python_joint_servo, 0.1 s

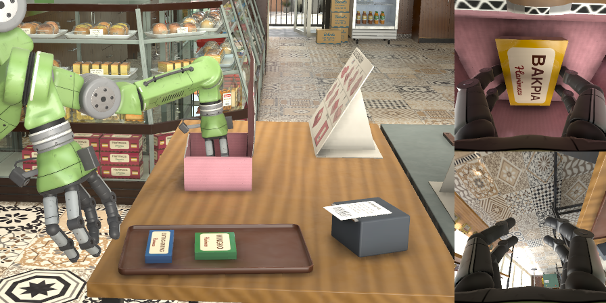R joints 7 -27 79 75 131 137 33, 509 -238 161, 35 0 -94, 0 100 0, 48, tips 18 -31 147, 18 32 146, -18 32 146, -18 -31 147. L joints 50 20 38 43 43 -116 -85, 451 612 21, 14 4 -99, -28 96 0, 90, tips 19 54 147, 18 -53 147, -18 -52 147, -18 54 147. Torso joints 680. Base. Camera 964 -1129 571, -26 93 -27, 96 27 0
right.servo_j([0.125, -0.472, 1.379, 1.317, 2.288, 2.390, 0.570])
right.gripper.move(0.048)
right.move_thumb(0.018, -0.031, 0.147)
right.move_index(0.018, 0.032, 0.146)
right.move_middle(-0.018, 0.032, 0.146)
right.move_ring(-0.018, -0.031, 0.147)
left.servo_j([0.877, 0.349, 0.657, 0.757, 0.751, -2.016, -1.483])
left.gripper.move(0.090)
left.move_thumb(0.019, 0.054, 0.147)
left.move_index(0.018, -0.053, 0.147)
left.move_middle(-0.018, -0.052, 0.147)
left.move_ring(-0.018, 0.054, 0.147)
torso.move(0.680)
base.move(0.000, 0.000, 0.000)

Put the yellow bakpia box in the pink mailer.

right.gripper.move(0.047)
right.move_thumb(0.018, -0.031, 0.146)
right.move_middle(-0.018, 0.031, 0.146)
right.move_ring(-0.018, -0.031, 0.146)
left.servo_j([0.877, 0.348, 0.657, 0.757, 0.750, -2.016, -1.483])
left.gripper.move(0.096)
left.move_thumb(0.019, 0.056, 0.147)
left.move_index(0.018, -0.056, 0.147)
left.move_middle(-0.018, -0.055, 0.147)
left.move_ring(-0.018, 0.056, 0.147)
